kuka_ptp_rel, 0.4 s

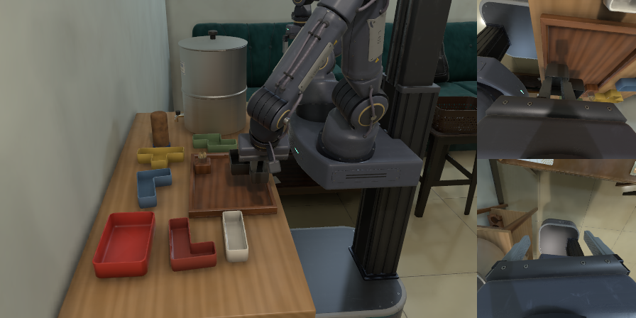R joints 19 -38 -36 124 -35 73 32, 73 -442 181, 0 0 -100, -98 -21 0, 110. L joints 13 14 -21 120 15 53 47, 321 287 80, 1 -47 -88, 100 1 0, 18. Torso joints 431. Base. Camera 438 1136 556, -7 -88 -46, -100 8 0

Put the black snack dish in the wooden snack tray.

L: PTP_REL {A1 -0.05, A2 0.26, A3 0.09, A4 -0.13, A5 0.13, A6 -0.13, A7 0.05}
L: GRIP(19.8)
